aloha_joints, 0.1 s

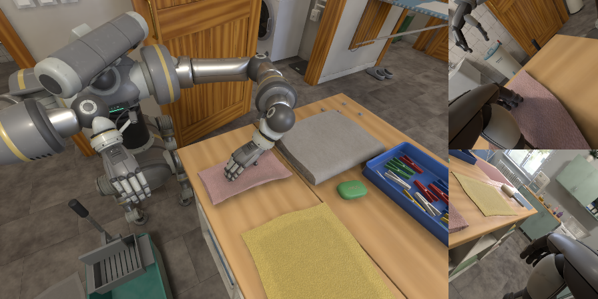R joints 152 30 -88 131 -120 88 -89, 634 10 112, 20 4 -98, 96 20 21, 54, tips 13 6 104, 17 73 106, 3 73 105, -11 73 102, -23 75 92. L joints -46 105 94 103 125 -78 -67, 635 294 19, 0 0 -100, 5 100 0, 81, tips 12 11 103, 18 -88 104, 3 -89 105, -11 -90 102, -23 -86 87. Torso joints 66. Camera 982 64 563, -60 30 -74, 44 90 0
[-0.804, 1.836, 1.641, 1.798, 2.176, -1.368, -1.165, 1.00, 0.012, 0.011, 0.103, 0.018, -0.088, 0.104, 0.003, -0.089, 0.105, -0.011, -0.090, 0.102, -0.023, -0.086, 0.087, 2.644, 0.527, -1.532, 2.290, -2.094, 1.540, -1.557, 0.67, 0.013, 0.006, 0.104, 0.017, 0.073, 0.106, 0.003, 0.073, 0.105, -0.011, 0.073, 0.102, -0.023, 0.075, 0.092, 0.066]

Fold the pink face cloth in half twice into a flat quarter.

[-0.805, 1.836, 1.639, 1.797, 2.175, -1.367, -1.166, 1.00, 0.012, 0.008, 0.104, 0.018, -0.087, 0.105, 0.003, -0.088, 0.105, -0.011, -0.088, 0.102, -0.023, -0.086, 0.087, 2.645, 0.527, -1.532, 2.290, -2.094, 1.540, -1.558, 0.68, 0.013, 0.006, 0.104, 0.017, 0.073, 0.106, 0.003, 0.073, 0.105, -0.011, 0.073, 0.102, -0.023, 0.075, 0.092, 0.066]
